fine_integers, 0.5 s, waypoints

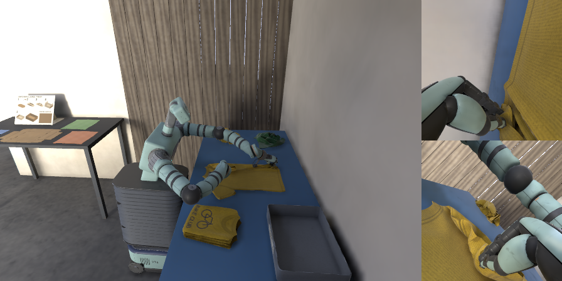R 474 -27 32, 1 50 -86, 2 86 50, 0, tips 11 34 104, 17 35 103, 3 40 106. L 798 59 29, 27 51 -82, -96 16 -21, 0, tips 14 -32 105, 18 -42 106, 4 -40 104. Base. Camera 542 -1346 848, -10 90 -42, 99 10 -2
47405,-2719,3159,366,30302,8189,0,1098,3382,10443,1708,3497,10277,275,4038,10607,79774,5869,2859,-17126,18940,2787,0,1355,-3159,10502,1846,-4248,10565,415,-3974,10443,0,0,0

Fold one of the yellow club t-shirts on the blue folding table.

47452,-3231,3069,369,30301,8195,0,1770,6984,8171,1469,1621,9049,519,2514,9662,79798,5168,2838,-17123,18941,2784,0,1799,-6957,8235,1400,-1581,8970,413,-2859,9730,10,-8,4
